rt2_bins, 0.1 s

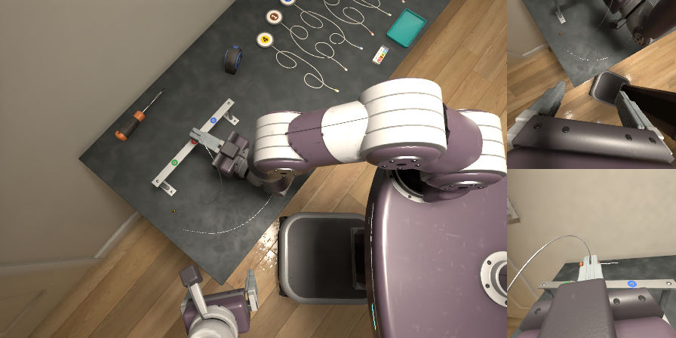R 505 -303 986, 88 -48 1, -48 -88 -1, 1. L 418 26 1084, -2 -35 -94, -97 -21 10, 94. Camera 372 -48 1719, -1 -23 -97, -100 -2 1

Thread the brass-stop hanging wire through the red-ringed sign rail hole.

0 128 128 127 128 128 128 241 128 128 128 128 128 128 0
